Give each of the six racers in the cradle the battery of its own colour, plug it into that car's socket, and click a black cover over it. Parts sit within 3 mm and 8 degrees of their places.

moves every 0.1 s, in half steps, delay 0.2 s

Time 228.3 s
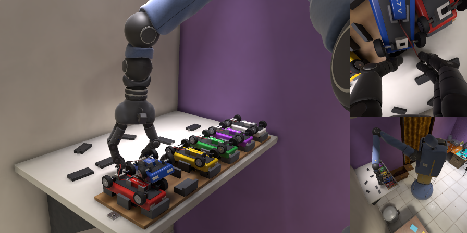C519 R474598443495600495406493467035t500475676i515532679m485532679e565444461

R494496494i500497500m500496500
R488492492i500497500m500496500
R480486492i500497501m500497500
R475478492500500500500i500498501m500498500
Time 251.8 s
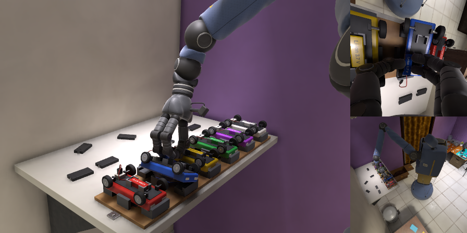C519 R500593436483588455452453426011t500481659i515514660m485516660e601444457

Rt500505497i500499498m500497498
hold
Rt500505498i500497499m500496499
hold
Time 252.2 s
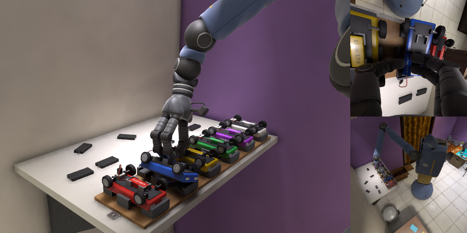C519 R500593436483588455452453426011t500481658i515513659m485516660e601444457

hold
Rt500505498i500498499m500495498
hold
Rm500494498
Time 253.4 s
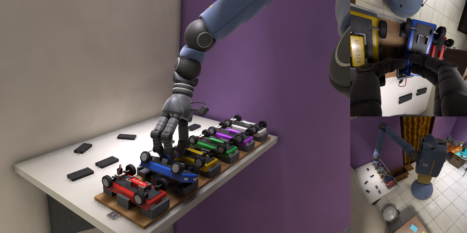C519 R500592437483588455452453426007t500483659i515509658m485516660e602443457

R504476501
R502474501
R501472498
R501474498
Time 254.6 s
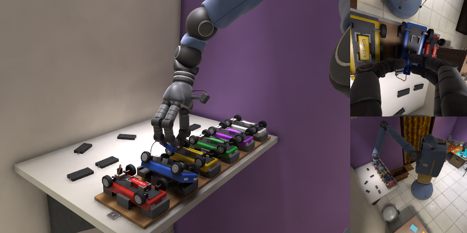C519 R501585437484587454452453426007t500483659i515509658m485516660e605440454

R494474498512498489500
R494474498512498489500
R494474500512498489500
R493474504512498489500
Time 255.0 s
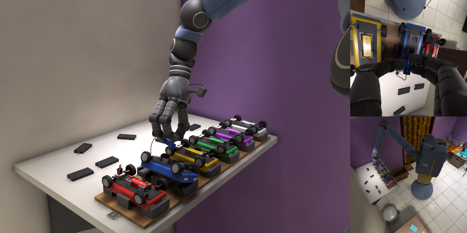C519 R500580438490592462450462422007t500483659i515509658m485516660e600434452

R485478516512498489500
R472482529514498488500e434480499
R460490542512498489500e422488503
R453498552511498491500t500505498i500499500m500493497
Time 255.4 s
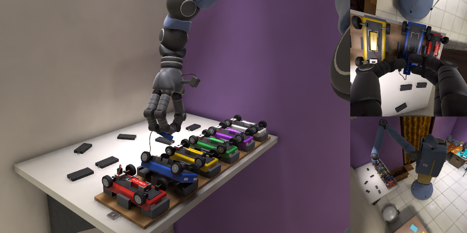C519 R495576443500596471448475418007t500483659i515509658m485516660e590429450

R452502556511498491500
R451500558511500491500
R452500556511500491500
R452500556513498491500
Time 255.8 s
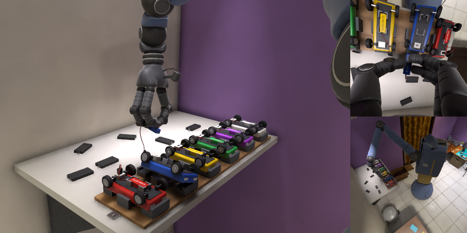C519 R485577456507597478447485417007t500483659i515508658m485515660e573429451

R452500556513498491500
R452500556511498493500
R453500559511498493500e407508490
R453504557513498491500
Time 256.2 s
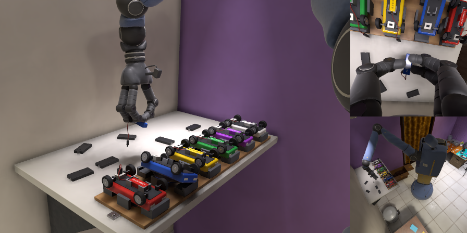C519 R474577469514598485447494415007t500483659i515508658m485515660e555430450

R460514549511498493500
R469528541507500496500
R486540527505500497500
R498548512
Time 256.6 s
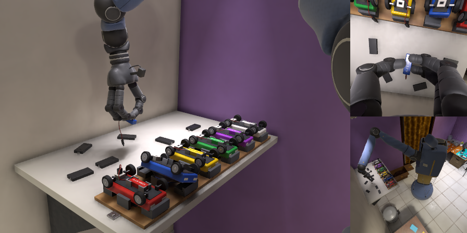C519 R466581478519598491448502415007t500483659i515508658m485515660e538433449

R509548499
R515546492
R521542486
R524540482
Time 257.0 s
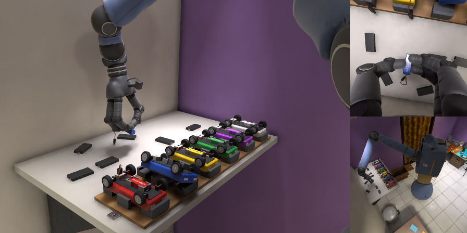C519 R467593479520598492448503415007t500483659i515508658m485515660e535439452

R525540480e504524516
R522538482
R519532485
R514526488
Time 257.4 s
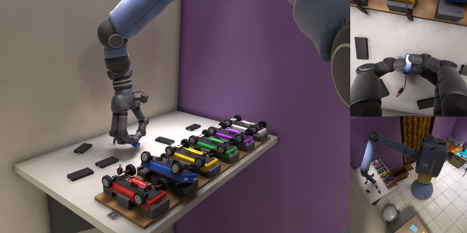C519 R471601476519598492448503415007t500483659i515508658m485515660e537443455

R509514492
hold
hold
hold
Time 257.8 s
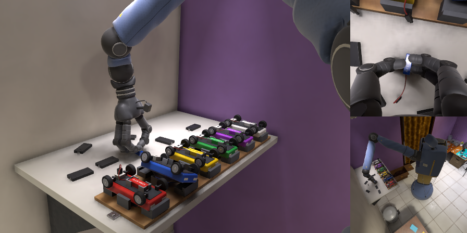C519 R473605475519598492448503415007t500483659i515508658m485515660e537445456

R502496499
R503500497
R505504497
R503506497
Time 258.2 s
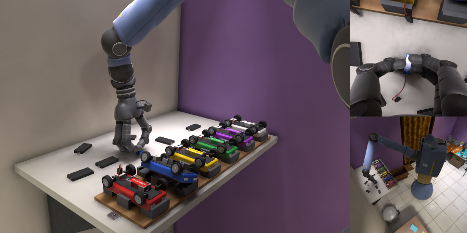C519 R473606475519598492448503415007t500483659i515508658m485515660e538445457

R502506499
R502504499
R502504499
hold
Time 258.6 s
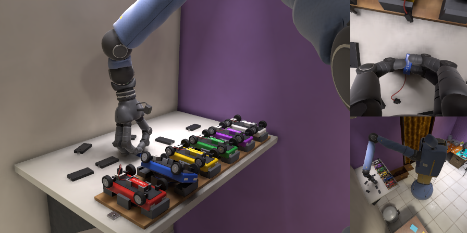C519 R473608475519598492448503415006t500483659i515508658m485516661e537447457

R502496499
hold
Rt500506497
R501496496
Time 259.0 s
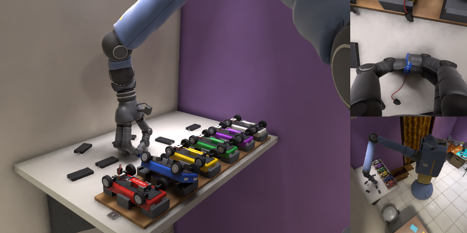C519 R474608475519598492448503415006t500483659i515508658m485516661e537447457

hold
hold
hold
Rt500503498m500495498
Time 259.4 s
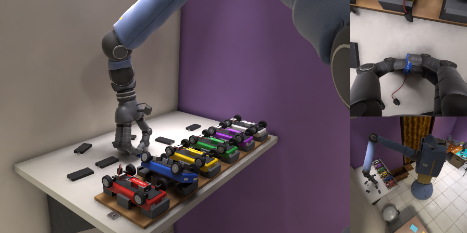C519 R473608474519598492448503415006t500483659i515508658m485516661e537447457

Rt500501500m500499500
Rt500499500i500501500m500501500
Rt500497500i500503500m500503500
Rt500496500i500505500m500505500
Rt500494500i500510501m500507500
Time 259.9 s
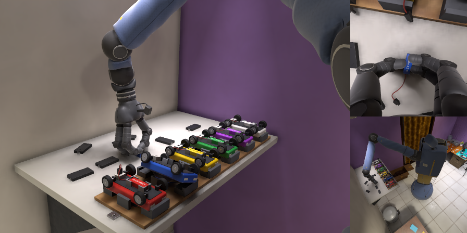C519 R473608475519598492448503415007t500483660i515508658m485516661e537447457

Rt500487501i500518502m500513500
Rt500483502i500523506m500519506
Rt500485503i500526507m500515504
Rm500509503
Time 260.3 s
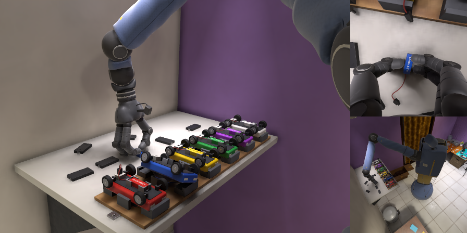C519 R473607475519598492448503415027t500473660i515520659m485526661e537447457

Ri500506502
Rt500499501i500499500m500504501
Rt500501500m500505501
hold
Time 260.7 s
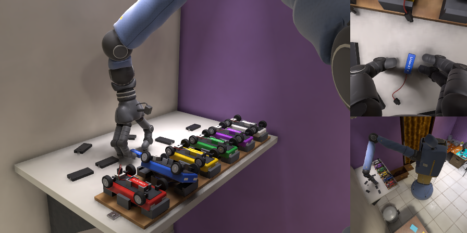C519 R473607475519598492448503415054t500461663i515540665m485535664e538447457

R501490498t500499500m500505501
R501474496t500499500
R504454495499500502500m500501501
R507436492498502506500m500498500
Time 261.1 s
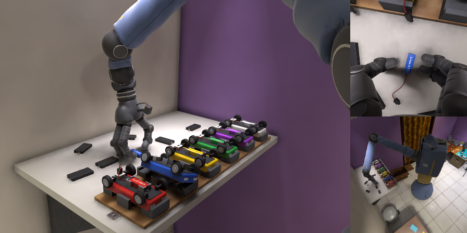C519 R473606475519598492448503415055t500461663i515538665m485540665e538446457

R508428486496504507500e540460487
R511428478493506510500e546458485
R512428474490508514500e566466491
R518436468490510514500
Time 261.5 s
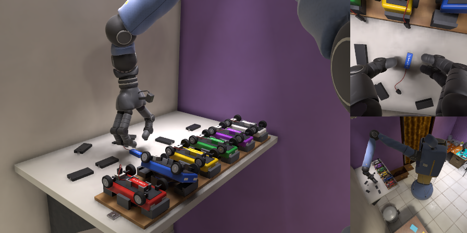C519 R474592472513598489446498416054t500461663i515538665m485538665e548436453

R525442459488510513500
R529450452488508513500
R540466445490506512500
R548484437491506510500
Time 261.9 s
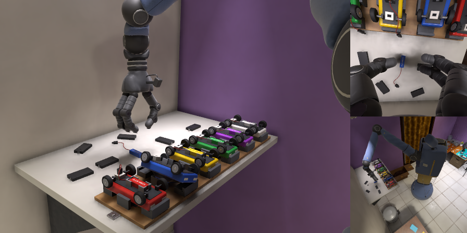C519 R479580464502598480441485420054t500461663i515538665m485538665e568431452

R551494434491506510500e576502498
R551496436491504508500
R551498434491504508500
R551498434491504508500
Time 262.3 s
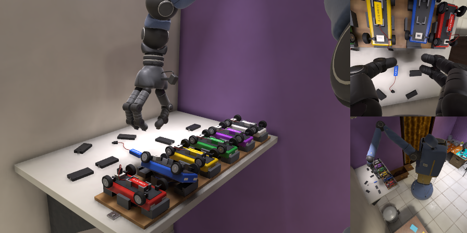C519 R489578450494597475440476424054t500461663i515538665m485538665e586429451

R553498437491506508500
R550498438491504508500
R541498448494504506500
R531498461
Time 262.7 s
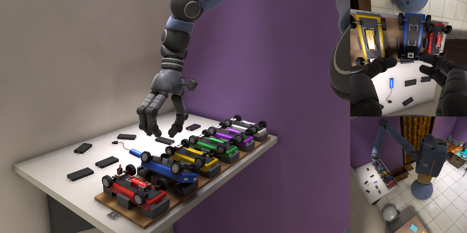C519 R498578438488595471439469427054t500461663i515538665m485538665e601430448

R515498479498502501500
hold
hold
R501498498
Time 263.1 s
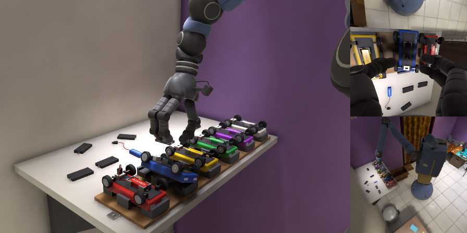C519 R503578432485594469438466429054t500461663i515538665m485538665e606430447

Rt500500501i500501502m500501502
R502508494t500498504i500503505m500503505
R499524491499500502500i500502504m500502504
R495536490499502502500m500501502e483522522
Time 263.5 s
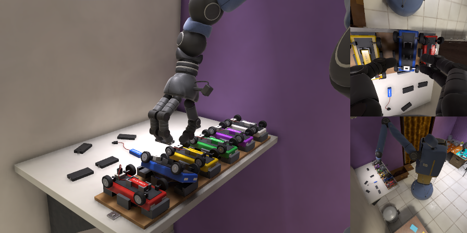C519 R503579432485594468438466429055t500461664i515539666m485539666e606430447

R495538488501502502500
R495536488501502502500
R497532489501502502500
R499522491
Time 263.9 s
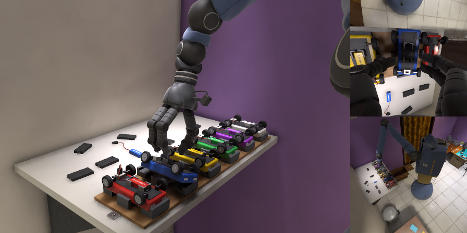C519 R502588430483593469438465430059t500459667i515540669m485540669e603435451

Rt500499500
hold
hold
R501498498
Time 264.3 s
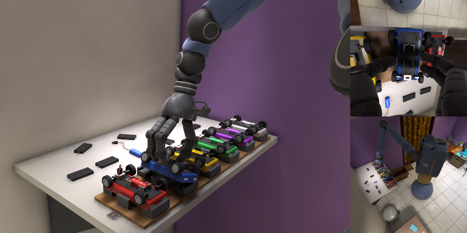C519 R501591429482593469438465430059t500458667i515540669m485540669e602437453

R501502498
R499504498
R499506496
R499508496
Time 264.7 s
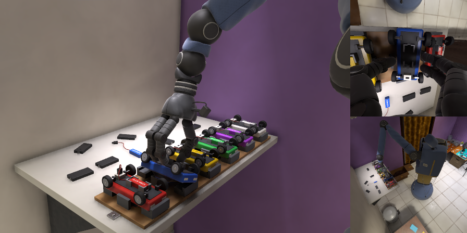C519 R501591428482593469438465430060t500458667i515540669m485540669e601438453

R500508494
R500506494
R499506496
R499508496
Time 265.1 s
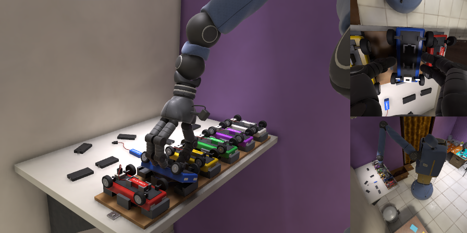C519 R501593428482593469438465430060t500458667i515540669m485540669e600439455

hold
R502494499
Rt500501501
hold
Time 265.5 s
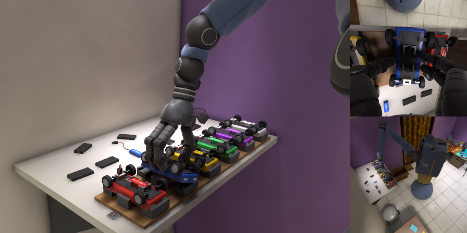C519 R500595427482593469438465430061t500457667i515541669m485541669e600440455

R501498498
hold
R501498498
R501498498500502500500t500502500i500498500m500498500
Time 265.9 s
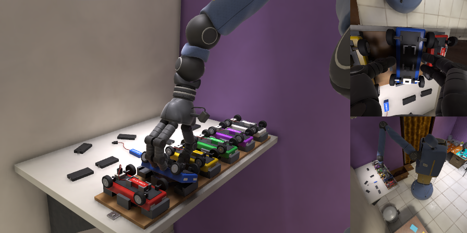C519 R501594428482593469438465430061t500458668i515541669m485541669e600439455

R501500498t500505499i500496499m500496499
R501502498500504500500t500507498i500494499m500494499
R501504498
hold
R501504496m500494499
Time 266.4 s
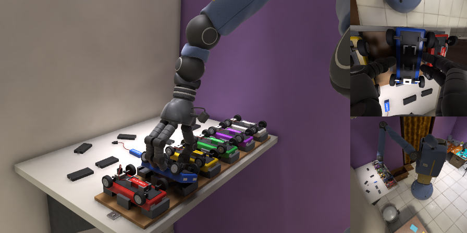C519 R500594428482593469436465431059t500459667i515540669m485541669e600440455

R499504496
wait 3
R501496496
R501490498501500498500
R499490498503498497500
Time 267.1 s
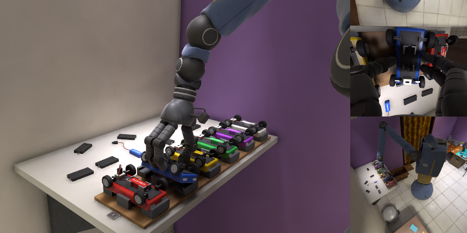C519 R500594428482593469436465431058t500459667i515540668m485540668e600440455

R498492499507498498500
R500494500507498498500
R500494500507498496500
R501496498507500496500
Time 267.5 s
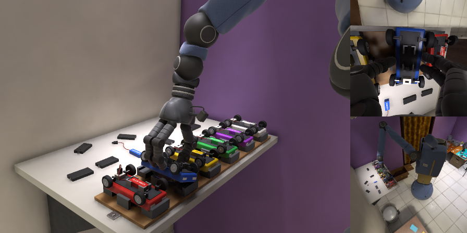C519 R500593428484595472436468430058t500459668i515540669m485540669e599438455

R499498498507500496500
R500496500507498498500
R500496500507498498500
R500496500507498496500
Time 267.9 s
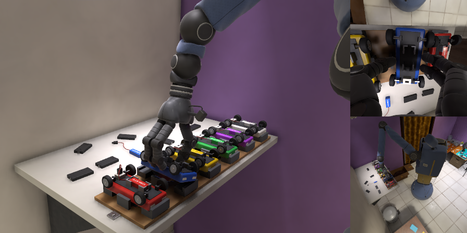C519 R500593428487596477436474427058t500459668i515540669m485540669e596437455

R500496500506498495500
R498496499506498495500
R500496500507498496500
R501498498507498498500t500503499i500498499
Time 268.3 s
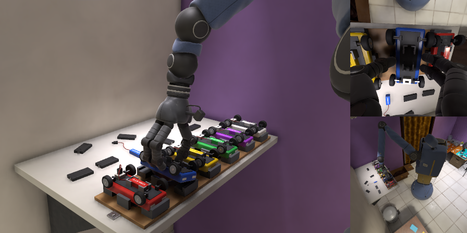C519 R500593429490598482436479426051t500463667i515537668m485536668e592437455

R500498500507500498500
R500496500507500498500m500499499
R499496498507498496500t500504498i500498499
R501498498507498496500i500498498m500498498
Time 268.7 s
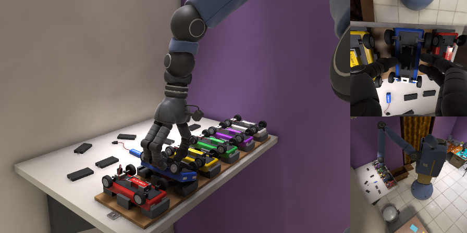C519 R499593429491599486437484424051t500462667i515536668m485536668e589436455

R500498500507498496500
R500496500506498495500t500504497i500497498
R500496500506498495500
R500496500507498498500
